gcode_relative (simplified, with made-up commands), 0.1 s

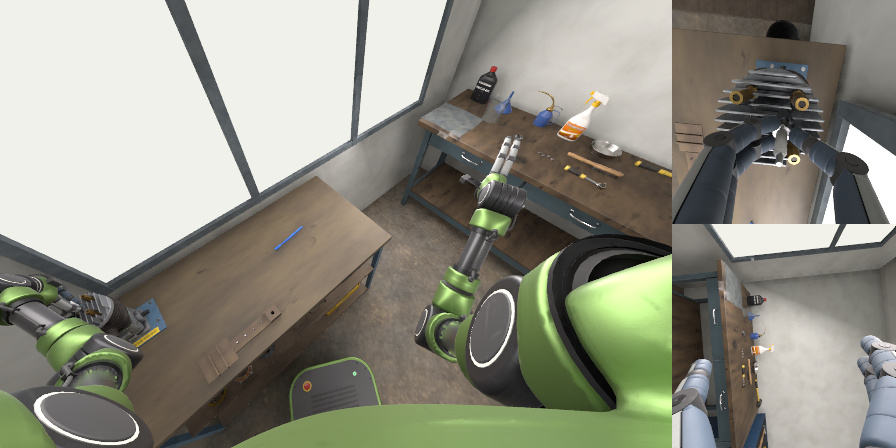R 547 -612 536, 77 -64 0, 0 0 100, 126, tips 0 -87 139, 12 86 140, -12 85 140. L 492 737 271, -6 3 -100, 86 50 -3, 10, tips 0 14 144, 12 -13 146, -12 -13 146. Base. Camera 104 -14 1029, 56 -12 -82, -22 -98 0

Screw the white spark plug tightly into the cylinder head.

T1 G91 G1 X0.0 Y0.0 Z0.0 A0.0 B0.0 C0.0 S125.6
T2 G91 G1 X-0.5 Y1.0 Z-0.6 A-0.5 B-0.3 C0.0 S0.0
T2 M100 (thumb) 0.0 1.6 1.0
T2 M100 (index) 0.0 -1.0 0.5
T2 M100 (middle) 0.0 -1.5 1.0
